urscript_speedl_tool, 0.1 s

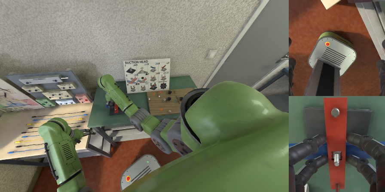R -229 655 428, 0 100 0, -98 0 -19, 28, tips 19 -23 146, 18 22 146, -18 22 146, -18 -23 146. L -386 663 145, 0 100 0, 44 0 90, 126, tips 18 74 147, 18 -74 147, -18 -74 147, -18 74 147. Base. Head -35 52. Camera 733, 0 79 62, 100 0 0

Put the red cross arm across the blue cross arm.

speedl(in_tool([0.002, -0.001, -0.097, 0.00, 0.00, 0.00]), a=5) # right
rq_move(198) # right
set_thumb([0.000, 0.000, 0.000]) # right
set_index([0.000, 0.000, 0.000]) # right
set_middle([0.000, 0.000, 0.000]) # right
set_ring([0.000, 0.000, 0.000]) # right
speedl(in_tool([0.000, 0.000, 0.000, 0.00, 0.00, 0.00]), a=5) # left
rq_move(0) # left
set_thumb([0.000, 0.000, 0.000]) # left
set_index([0.000, 0.000, 0.000]) # left
set_middle([0.000, 0.000, 0.000]) # left
set_ring([0.000, 0.000, 0.000]) # left
set_base([0.000, 0.000, 0.00])
set_head([0.00, 0.00])
